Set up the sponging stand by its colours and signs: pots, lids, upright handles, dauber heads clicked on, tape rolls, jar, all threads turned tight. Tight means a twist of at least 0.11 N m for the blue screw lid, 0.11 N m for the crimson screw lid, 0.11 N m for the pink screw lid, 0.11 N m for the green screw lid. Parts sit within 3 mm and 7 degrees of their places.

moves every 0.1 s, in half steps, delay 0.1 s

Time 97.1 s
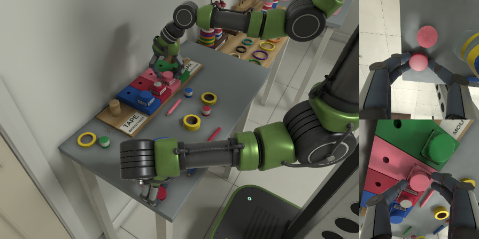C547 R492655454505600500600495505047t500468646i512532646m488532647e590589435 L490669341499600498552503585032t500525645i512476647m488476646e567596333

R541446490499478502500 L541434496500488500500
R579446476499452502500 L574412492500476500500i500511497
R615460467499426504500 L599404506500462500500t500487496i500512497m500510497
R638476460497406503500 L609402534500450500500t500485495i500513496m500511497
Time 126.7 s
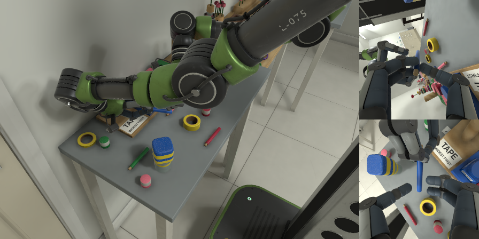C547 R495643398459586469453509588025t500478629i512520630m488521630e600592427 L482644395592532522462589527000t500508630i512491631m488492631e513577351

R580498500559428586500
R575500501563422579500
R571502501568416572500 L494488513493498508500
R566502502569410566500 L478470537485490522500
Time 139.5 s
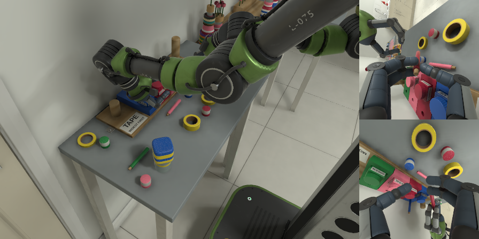C547 R519646439465593491532503405025t500478629i512520630m488521631e631596426 L490641425571561535460576449001t500509629i512491630m488492630e526582362

L414428599461530611500
L407462609460530613500
L399496615461530611500
L408524605468528595500
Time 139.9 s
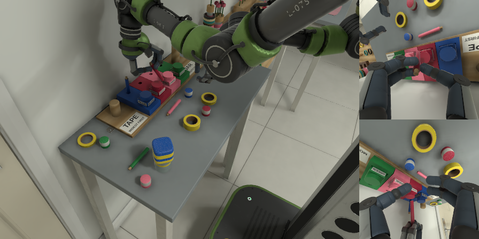C547 R519646439465593492532503405025t500478629i512520630m488521631e631596426 L474637441523597509419524447001t500509629i512491630m488492630e529577376

L429544580478522569500
L455546549487514540500
L478534523
hold
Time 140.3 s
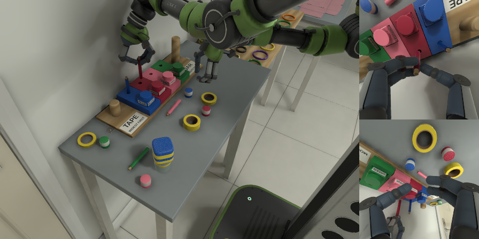C547 R519646439465593491532503405025t500478629i512520630m488521631e631596426 L465643450501600500412501453001t500509629i512491630m488492630e529567389

hold
L501500496501500503500
hold
hold
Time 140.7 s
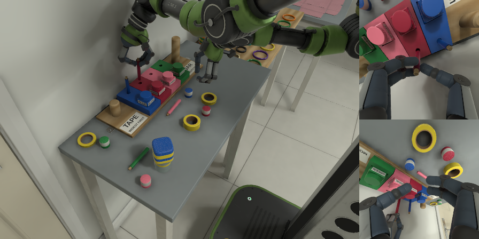C547 R519646439465593491532503405025t500478629i512520630m488521631e631596426 L465644450500600500412500453001t500509629i512491630m488492630e529567389

hold
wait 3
L504498495
hold
hold
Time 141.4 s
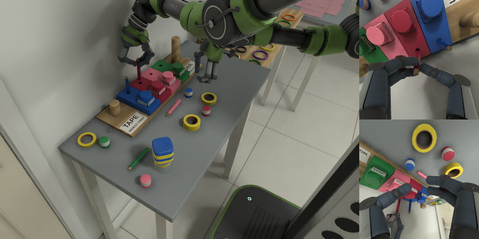C547 R519646439465593491532503405025t500478629i512520630m488521631e631596426 L465644450500600500412500453001t500509629i512491630m488492630e529568388

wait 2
L503502499
L503504499
L503506499
L503504499
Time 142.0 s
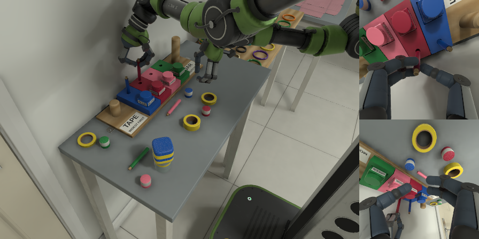C547 R519646439465593491532503405025t500478629i512520630m488521631e631596426 L466645450500600500412500453001t500509629i512491630m488492630e529568389

hold
hold
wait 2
L501504498
L501508498
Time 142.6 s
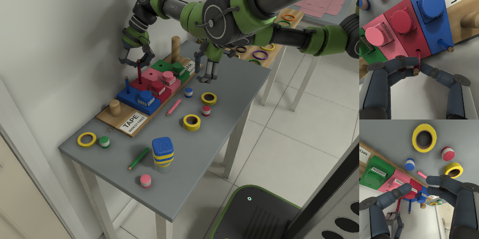C547 R519646439465593491532503405025t500478629i512520630m488521631e631596426 L466645450500600500412500453001t500509629i512491630m488492630e529567389

L501510498
L501510498
L503510499
L503512497
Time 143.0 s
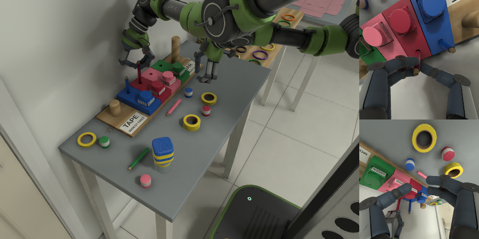C547 R519646439465593491532503405025t500478629i512520630m488521631e631596426 L465647450500600500412500453001t500509629i512491630m488492630e528566390

L503516499
L501520498
L501524498
L499522496
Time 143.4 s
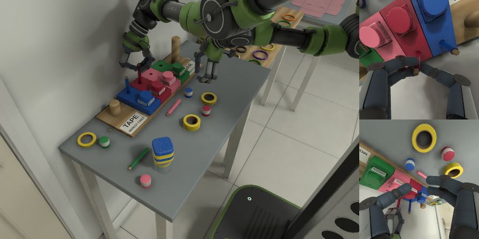C547 R519646439465593491532503405025t500478629i512520630m488521631e631596426 L466650450500600500412500453001t500509629i512491630m488492630e527564392

L501516496
L501508496
hold
hold
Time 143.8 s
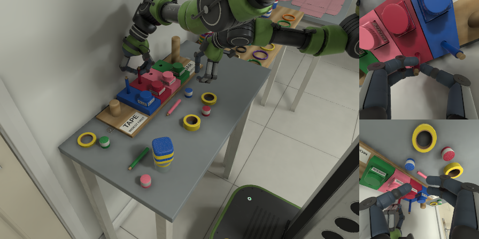C547 R519646439465593491532503405025t500478629i512520630m488521631e631596426 L465653450500600500412500453001t500509629i512491630m488492630e526562393

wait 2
Lt500501500i500499500m500499500
Lt500509501i500491501m500490501
Lt500519501i500482501m500481501
Lt500521500i500480500m500479500
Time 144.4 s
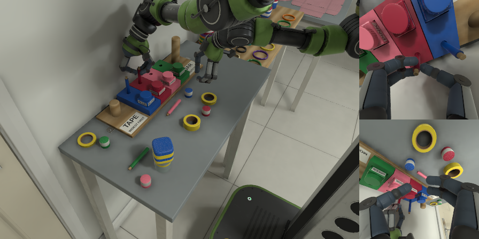C547 R519646439465593491532503405025t500478629i512520630m488521631e631596426 L465653450500600500412500453010t500514629i512486631m488487631e526562393

hold
Li500493499
Lm500497500
hold
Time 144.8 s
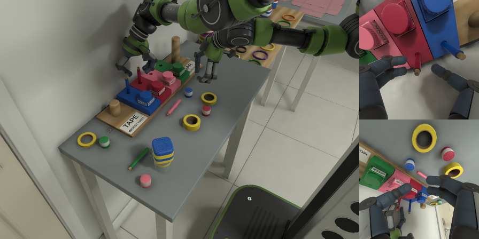C547 R519646439465593491532503405025t500478629i512520630m488521631e631596426 L465653450500600500412500453046t500532629i512469630m488469630e526562393

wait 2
L501484496503496499500
L502460492506488495500
L507444479516468490500
L514442462529438482500
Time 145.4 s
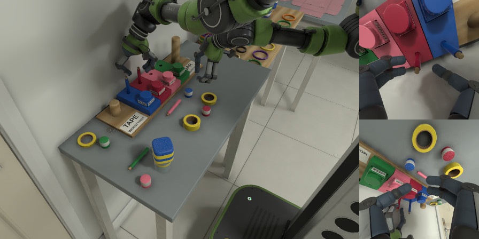C547 R519646439465593491532503405025t500478629i512520630m488521631e631596426 L465649449502600503415503447046t500532629i512469630m488469631e527566389

L518452443541412475500
L514462429546398473500
L503474417547390477500
L492484405544386480500
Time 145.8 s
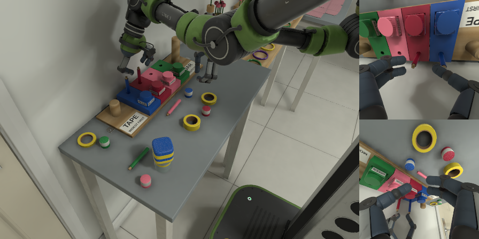C547 R519646439465593491532503405025t500478629i512520630m488521631e631596426 L467642440505595530455529416046t500532629i512469630m488469631e530578374

L484496392538382485500
L480508383533380487500
L483518373530380491500
L487528366526378491500
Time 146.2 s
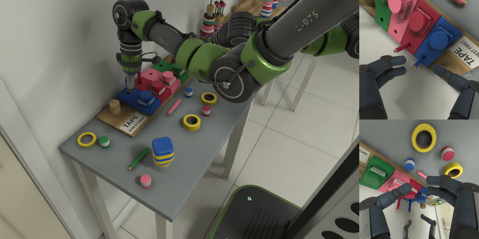C547 R519646439465593491532503405025t500478629i512520630m488521631e631596426 L464642425488588546510547412046t500532629i512469630m488469631e537588357

L502536366526378491500
L521542372525378487500
L537546394528380484500
L549544423530382478500
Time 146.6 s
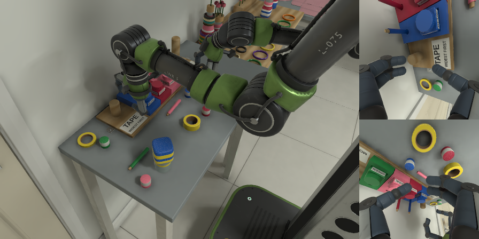C547 R519646439465593491532503405025t500478629i512520630m488521631e631596426 L464648404462583542564556447046t500532629i512469630m488469631e550594343

L543538444529382475500
L524530451523380474500
L503524444517378472500
L491522434511378470500
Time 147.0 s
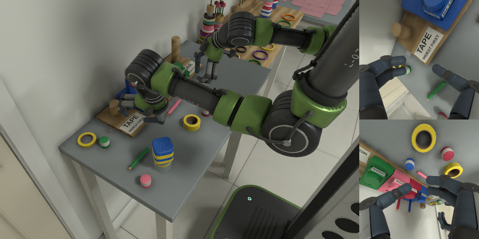C547 R519646439465593491532503405025t500478629i512520630m488521631e630596426 L469654392450584520586548516046t500532629i512469630m488469631e558596338

L492524426510378469500
L497526424510380468500
L506528427513380466500
L515530433518382464500
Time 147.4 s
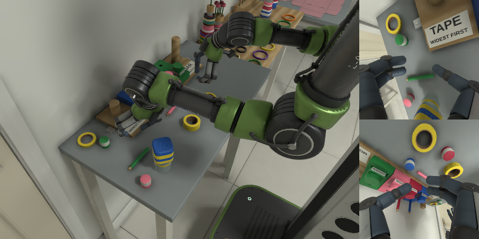C547 R519646439466593491532503405025t500478629i512520630m488521631e631596426 L468658381459591496567533566046t500532629i512469630m488469631e558596337

L522532444522384463500
L527532454527386462500
L529530467530394463500
L525524481530410470500
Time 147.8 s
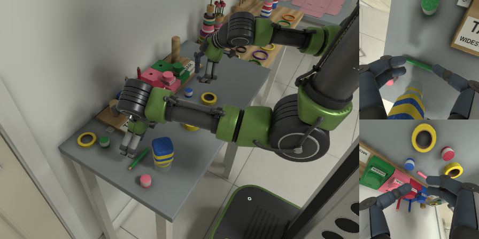C547 R519646439465593491532503405025t500478629i512520630m488521631e631596426 L471664372485598490516513598046t500532629i512469630m488469631e559596335

L518516489524434478500
L512508495514462488500
hold
R502498501
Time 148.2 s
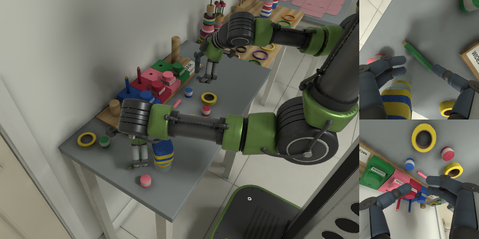C547 R519646439465593492532503405025t500478629i512520630m488521631e631596426 L475667370500600500481500598046t500532629i512469630m488469631e561596334

hold
L502498501500500500500
hold
L503502499
L502518501
